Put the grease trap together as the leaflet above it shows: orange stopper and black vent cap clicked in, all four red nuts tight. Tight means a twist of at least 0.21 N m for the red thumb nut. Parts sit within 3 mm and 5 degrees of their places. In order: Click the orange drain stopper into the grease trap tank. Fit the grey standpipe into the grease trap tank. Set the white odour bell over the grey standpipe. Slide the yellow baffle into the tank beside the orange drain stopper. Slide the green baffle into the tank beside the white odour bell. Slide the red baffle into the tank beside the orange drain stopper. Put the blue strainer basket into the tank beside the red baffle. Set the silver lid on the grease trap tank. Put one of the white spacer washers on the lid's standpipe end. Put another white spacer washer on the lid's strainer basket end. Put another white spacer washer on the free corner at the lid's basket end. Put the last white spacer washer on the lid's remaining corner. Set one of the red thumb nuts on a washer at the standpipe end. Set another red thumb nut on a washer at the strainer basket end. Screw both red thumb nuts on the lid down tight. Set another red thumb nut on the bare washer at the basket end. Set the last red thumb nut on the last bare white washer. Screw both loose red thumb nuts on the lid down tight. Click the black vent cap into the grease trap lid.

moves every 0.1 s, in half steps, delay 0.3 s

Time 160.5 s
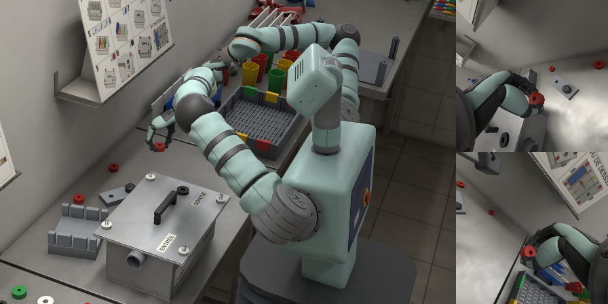C532 R514752735500600500410500544020t512523604i519554605m505557605e607707746 L485762681500600500588500548021t513477604i520442605m505443605e507704619

L498472492
hold
hold
hold
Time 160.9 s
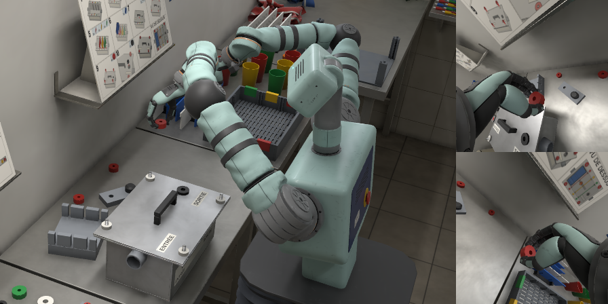C532 R514752735500600500410500544020t512523604i519554605m505557605e607707746 L484749680500600500588500548021t513477604i520442605m505443605e510697617

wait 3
L503498496
hold
hold
Le495510503
Le484522499
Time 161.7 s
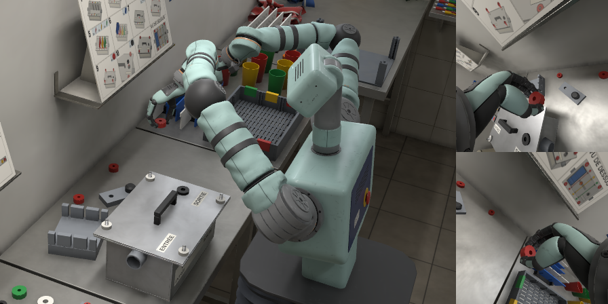C532 R514752735500600500410500544020t512523604i519554605m505557605e607707746 L484749680500600500588500548021t513477604i520442605m505443605e511696617

Le478530500
Le480532504
Le481532503
Le481536503
